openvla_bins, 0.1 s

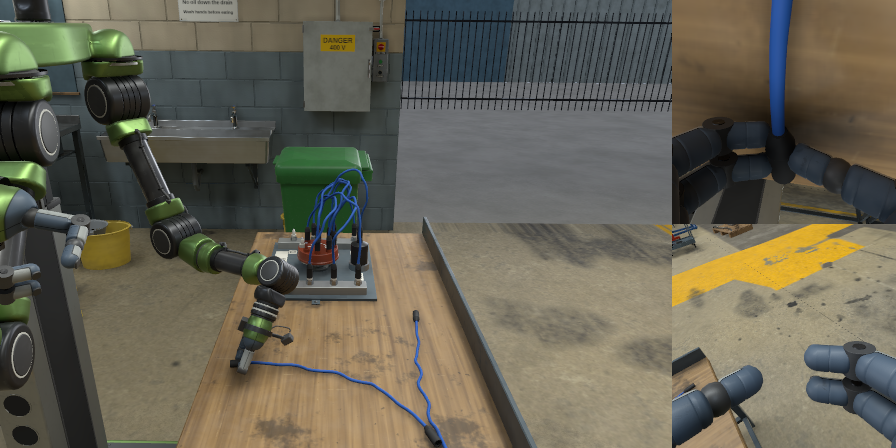R -285 52 513, 79 55 -27, -52 38 -77, 26, tips 0 -22 129, 12 21 130, -12 21 131. L -222 331 1176, -40 82 41, -2 44 -90, 9, tips 0 11 125, 12 -16 130, -12 -14 131. Base. Camera 750, 1 -93 -36

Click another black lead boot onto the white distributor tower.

128 128 128 128 128 128 53 128 128 128 128 128 128 128 128 128 128 116 126 129 138 124 0 128 131 130 128 126 129 128 125 129 128 128 128
